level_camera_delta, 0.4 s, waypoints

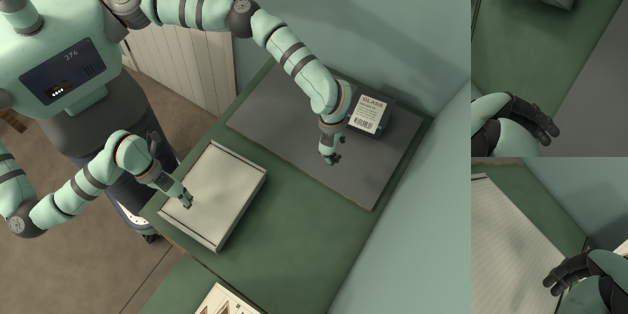R -191 823 290, -3 100 2, 81 3 -58, 47, tips 13 10 104, 18 69 105, 4 69 105. L 230 800 406, 60 77 21, 41 -52 75, 28, tips 13 -19 104, 18 -59 105, 3 -60 105. Base. Camera 925, -5 90 43, 100 5 0

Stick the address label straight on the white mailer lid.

R500500500500500500499t500500500i500500500m500500500 L566497565507511478501t500500500i500500500m500500500 B500500500
